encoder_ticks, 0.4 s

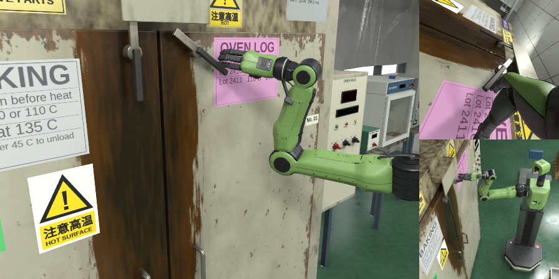R joints 76 70 114 -101 -56, 286 -618 1625, -21 -97 -9, 91 -23 36, 96, tips 15 -12 123, 19 104 125, 4 106 125, -13 107 122. Torso joints 807. Camera 1035 167 1700, -61 -75 -27, -77 63 -1
2907,2846,3345,901,1409,96,15,-12,123,19,104,125,4,106,125,-13,107,122,807

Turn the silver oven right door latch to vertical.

2826,2826,3334,874,1333,96,14,-12,122,23,108,124,4,106,125,-13,106,122,807
